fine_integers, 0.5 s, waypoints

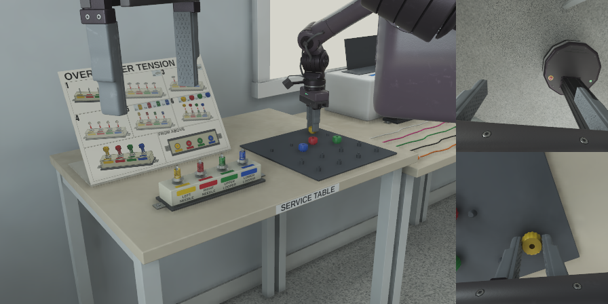R 412 -625 878, 0 0 -100, 67 -74 0, 25. L 285 392 1221, 0 0 -100, 0 -100 0, 110. Base. Camera 37 742 1308, 42 -84 -34, -90 -43 -3
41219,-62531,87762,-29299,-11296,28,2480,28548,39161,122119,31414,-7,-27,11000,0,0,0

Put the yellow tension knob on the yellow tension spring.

41876,-60273,91130,-27699,-14778,22,0,28562,39151,122120,31405,-7,-12,11000,7,1,0
